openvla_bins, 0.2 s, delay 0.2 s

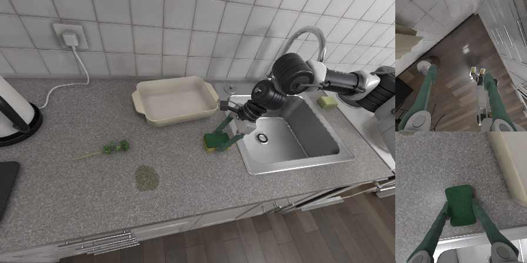R 80 36 688, -51 56 65, -18 -81 56, 49. L -295 466 0, -18 58 79, 53 -62 58, 124. Camera 1484, 18 -58 -79

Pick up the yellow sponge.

129 124 123 128 128 128 94 128 128 128 128 128 128 255
